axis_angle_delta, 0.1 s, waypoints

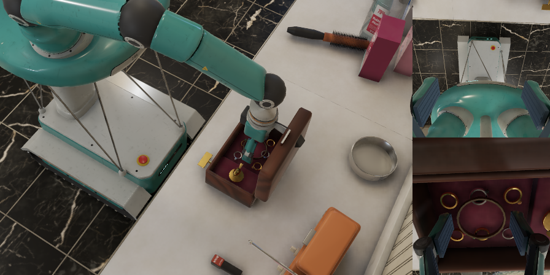R 621 -114 49, 0 0 -100, -1 -100 0, 70. L 438 35 401, 0 0 -100, 0 -100 0, 96. Camera 795 -694 1091, -24 44 -86, 86 52 3

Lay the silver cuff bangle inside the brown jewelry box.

right position: 0.0 0.0 0.0; rotation: -0.19 -0.97 0.13 0.3; gripper: 7.2
left position: -0.1 0.0 0.0
